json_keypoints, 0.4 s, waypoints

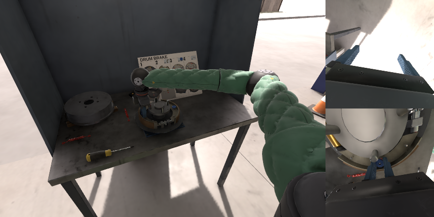R 762 -268 889, 1 0 -100, -99 12 -1, 20. L 541 537 1097, 0 0 -100, 0 100 0, 110. Base. Head -29 36. Camera 137 -40 1402, 71 -39 -59, -48 -88 1
{"right": {"points": [760.9, -268.1, 1009.4, 781.8, -270.2, 889.5, 741.6, -265.4, 889.2]}, "left": {"points": [541.3, 536.6, 1217.1, 541.0, 601.5, 1097.0, 540.9, 471.5, 1097.1]}, "base": [0.0, 0.0, 0.000], "head": [-0.501, 0.624]}

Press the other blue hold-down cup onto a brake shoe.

{"right": {"points": [760.2, -268.3, 1009.0, 788.5, -271.5, 889.2, 733.5, -264.9, 888.8]}, "left": {"points": [541.0, 536.5, 1217.0, 540.9, 601.5, 1097.1, 540.8, 471.5, 1097.0]}, "head": [-0.499, 0.625]}
